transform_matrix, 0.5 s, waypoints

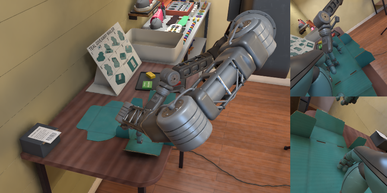R 393 -24 857, 0 1 -100, 49 87 1, 67, tips 15 8 124, 21 89 126, 4 91 125, -12 91 122. L 378 195 951, 1 -11 -99, -5 99 -11, 29, tips 16 -16 107, 16 -77 108, 6 -43 74, -10 -40 66. Base. Camera 71 1099 1741, 26 -80 -54, -95 -30 -2
right matrix: -0.872 0.490 0.004 0.393 0.490 0.872 0.006 -0.024 -0.001 0.008 -1.000 0.857; gripper: 0.067; thumb: 0.015 0.008 0.124; index: 0.021 0.089 0.126; middle: 0.004 0.091 0.125; ring: -0.012 0.091 0.122
left matrix: -0.999 -0.049 0.011 0.378 -0.050 0.993 -0.106 0.195 -0.006 -0.106 -0.994 0.951; gripper: 0.029; thumb: 0.016 -0.016 0.107; index: 0.016 -0.077 0.108; middle: 0.006 -0.043 0.074; ring: -0.010 -0.040 0.066
base: 0.000 0.000 0.000

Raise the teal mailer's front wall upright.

right matrix: -0.873 0.488 0.003 0.386 0.488 0.873 0.010 -0.030 0.002 0.010 -1.000 0.841; gripper: 0.071; thumb: 0.016 0.004 0.124; index: 0.021 0.090 0.126; middle: 0.004 0.090 0.126; ring: -0.012 0.092 0.122
left matrix: -0.999 -0.049 0.010 0.376 -0.050 0.993 -0.106 0.194 -0.004 -0.106 -0.994 0.950; gripper: 0.096; thumb: 0.017 0.011 0.123; index: 0.021 -0.105 0.124; middle: 0.004 -0.104 0.125; ring: -0.012 -0.100 0.123
